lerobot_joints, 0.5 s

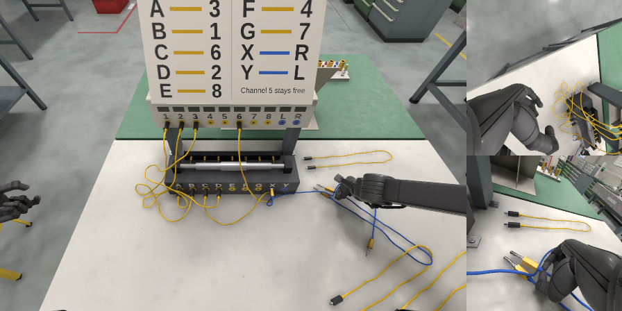R joints 70 65 -118 99 -151 38 -66, 463 -345 21, -2 28 -96, 81 -56 -18, 0, tips 15 31 90, 16 45 92, 5 38 52, -9 35 48, -18 35 43. L joints 104 107 -119 97 -50 68 -95, 357 441 239, 36 -92 -16, 0 -18 98, 23, tips 14 -15 91, 14 -64 92, 6 -37 62, -8 -34 55, -18 -33 50. Torso joints 865. Base. Head 0 53. Camera 127 1 677, 61 0 -80, 0 -100 0
{"right_j1.pos": 70.5, "right_j2.pos": 64.6, "right_j3.pos": -117.8, "right_j4.pos": 98.9, "right_j5.pos": -150.6, "right_j6.pos": 38.5, "right_j7.pos": -65.5, "right_grip.pos": 0, "right_thumb_x.pos": 14.6, "right_thumb_y.pos": 31.5, "right_thumb_z.pos": 89.9, "right_index_x.pos": 15.8, "right_index_y.pos": 44.6, "right_index_z.pos": 91.5, "right_middle_x.pos": 5.3, "right_middle_y.pos": 37.8, "right_middle_z.pos": 52.5, "right_ring_x.pos": -8.8, "right_ring_y.pos": 35.0, "right_ring_z.pos": 47.5, "right_little_x.pos": -18.2, "right_little_y.pos": 35.0, "right_little_z.pos": 42.7, "left_j1.pos": 103.8, "left_j2.pos": 107.3, "left_j3.pos": -119.4, "left_j4.pos": 96.9, "left_j5.pos": -50.4, "left_j6.pos": 67.9, "left_j7.pos": -95.1, "left_grip.pos": 29, "left_thumb_x.pos": 13.6, "left_thumb_y.pos": -14.5, "left_thumb_z.pos": 90.7, "left_index_x.pos": 13.5, "left_index_y.pos": -63.9, "left_index_z.pos": 91.5, "left_middle_x.pos": 5.5, "left_middle_y.pos": -36.7, "left_middle_z.pos": 62.2, "left_ring_x.pos": -8.4, "left_ring_y.pos": -34.1, "left_ring_z.pos": 55.1, "left_little_x.pos": -18.0, "left_little_y.pos": -33.0, "left_little_z.pos": 50.1, "t1.pos": 864.9, "forward.pos": 0.0, "left.pos": 0.0, "turn_left.pos": 0.0, "pan.pos": -0.1, "tilt.pos": 52.6}

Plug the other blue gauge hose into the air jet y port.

{"right_j1.pos": 82.0, "right_j2.pos": 72.5, "right_j3.pos": -115.6, "right_j4.pos": 113.4, "right_j5.pos": -135.0, "right_j6.pos": 53.3, "right_j7.pos": -70.3, "right_grip.pos": 0, "right_thumb_x.pos": 15.6, "right_thumb_y.pos": 39.5, "right_thumb_z.pos": 85.9, "right_index_x.pos": 17.8, "right_index_y.pos": 36.6, "right_index_z.pos": 86.5, "right_middle_x.pos": 5.3, "right_middle_y.pos": 37.3, "right_middle_z.pos": 52.9, "right_ring_x.pos": -9.0, "right_ring_y.pos": 35.1, "right_ring_z.pos": 47.4, "right_little_x.pos": -17.9, "right_little_y.pos": 35.0, "right_little_z.pos": 42.5, "left_j1.pos": 103.8, "left_j2.pos": 107.3, "left_j3.pos": -119.4, "left_j4.pos": 96.8, "left_j5.pos": -50.4, "left_j6.pos": 67.9, "left_j7.pos": -95.1, "left_grip.pos": 29, "left_thumb_x.pos": 13.2, "left_thumb_y.pos": -13.7, "left_thumb_z.pos": 91.4, "left_index_x.pos": 13.5, "left_index_y.pos": -64.3, "left_index_z.pos": 91.5, "left_middle_x.pos": 5.5, "left_middle_y.pos": -36.7, "left_middle_z.pos": 62.3, "left_ring_x.pos": -8.6, "left_ring_y.pos": -34.2, "left_ring_z.pos": 54.3, "left_little_x.pos": -17.8, "left_little_y.pos": -33.1, "left_little_z.pos": 49.6, "t1.pos": 864.9, "forward.pos": 0.0, "left.pos": 0.0, "turn_left.pos": 0.0, "pan.pos": -0.1, "tilt.pos": 52.6}
